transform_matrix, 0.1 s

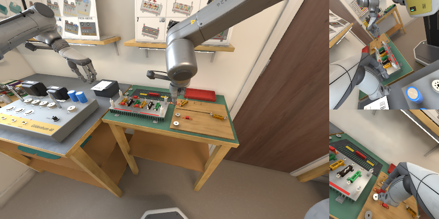R 537 -86 125, 1 1 -100, 95 -31 1, 1, tips 17 39 134, 18 62 135, 7 48 68, -12 47 60. L 693 344 169, 0 0 -100, 22 98 -1, 20, tips 16 -33 134, 25 -68 135, 7 -68 136, -11 -43 71. Base. Head -5 41. Camera 140 -6 421, 75 -6 -65, -8 -100 0
right matrix: 0.307 0.952 0.015 0.537 0.952 -0.307 0.012 -0.086 0.016 0.010 -1.000 0.125; gripper: 0.001; thumb: 0.017 0.039 0.134; index: 0.018 0.062 0.135; middle: 0.007 0.048 0.068; ring: -0.012 0.047 0.060
left matrix: -0.975 0.222 -0.003 0.693 0.222 0.975 -0.005 0.344 0.002 -0.005 -1.000 0.169; gripper: 0.020; thumb: 0.016 -0.033 0.134; index: 0.025 -0.068 0.135; middle: 0.007 -0.068 0.136; ring: -0.011 -0.043 0.071
base: 0.000 0.000 0.000
head: -0.082 0.708

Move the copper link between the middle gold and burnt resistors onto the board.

right matrix: 0.310 0.951 0.003 0.497 0.951 -0.310 0.004 -0.128 0.005 0.001 -1.000 0.096; gripper: 0.000; thumb: 0.017 0.049 0.131; index: 0.019 0.052 0.132; ring: -0.011 0.046 0.061
left matrix: -0.975 0.222 -0.002 0.693 0.222 0.975 -0.004 0.344 0.001 -0.004 -1.000 0.170; thumb: 0.015 -0.032 0.134
